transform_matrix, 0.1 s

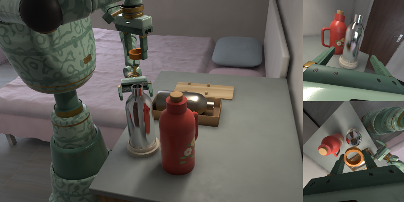R 410 -139 381, 1 0 -100, -92 40 0, 52. L 338 -6 147, 41 -91 -1, -91 -41 0, 110. Base. Camera 736 -975 729, -28 81 -51, 95 29 -7
right matrix: -0.399 -0.917 0.006 0.410 -0.917 0.399 0.002 -0.139 -0.004 -0.005 -1.000 0.381; gripper: 0.052
left matrix: 0.000 -0.913 0.408 0.338 -0.013 -0.408 -0.913 -0.006 1.000 -0.005 -0.012 0.147; gripper: 0.110
base: 0.000 0.000 0.000

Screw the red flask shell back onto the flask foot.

right matrix: -0.399 -0.917 0.006 0.407 -0.917 0.399 0.002 -0.141 -0.004 -0.004 -1.000 0.365; gripper: 0.050
left matrix: 0.000 -0.913 0.408 0.339 -0.013 -0.408 -0.913 -0.007 1.000 -0.005 -0.012 0.147
